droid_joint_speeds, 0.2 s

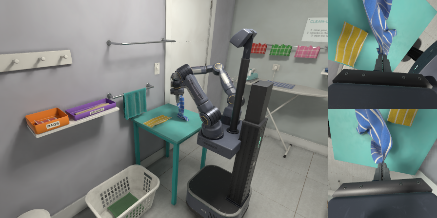R joints 6 47 36 68 -44 83 -76, 568 -137 207, 0 1 -100, 95 31 0, 2. L joints -14 38 16 84 -23 72 -28, 475 40 206, -7 -7 -100, -91 -40 9, 2. Torso joints 440. Base. Camera -467 1231 796, 62 -67 -40, -73 -68 1

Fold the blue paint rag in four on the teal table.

[0.02, -0.29, -0.01, 0.13, 0.14, 0.13, 0.27, 0.97, -0.04, -0.05, 0.08, -0.23, -0.10, 0.29, -0.42, 0.98, 0.000, 0.000, 0.000, 0.00]
